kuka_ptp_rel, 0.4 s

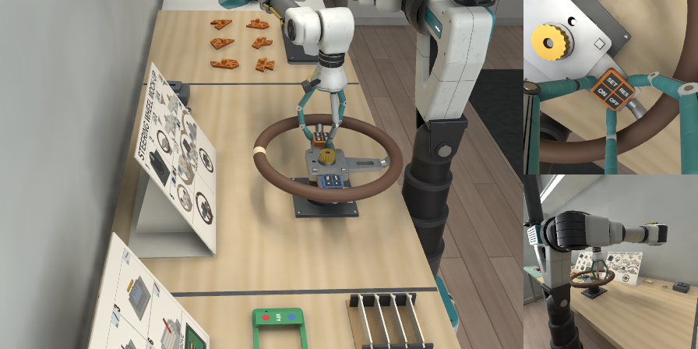R joints 87 27 -88 129 -93 93 1, 285 -11 118, 0 0 -100, 18 -98 0, 47, tips 0 -28 199, 26 17 199, -26 16 199. Torso joints 381. Base. Camera 568 1324 957, -8 -81 -58, -100 8 2

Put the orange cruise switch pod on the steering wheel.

PTP_REL {A1 0.06, A2 0.01, A3 -0.07, A4 -0.02, A5 0.03, A6 -0.07, A7 -0.03}
GRIP(51.3)
SET_thumb({thumb_x 0.0, thumb_y -9.9, thumb_z 2.3})
SET_index({index_x 20.1, index_y 9.1, index_z 4.9})
SET_middle({middle_x -19.1, middle_y 8.2, middle_z 5.0})
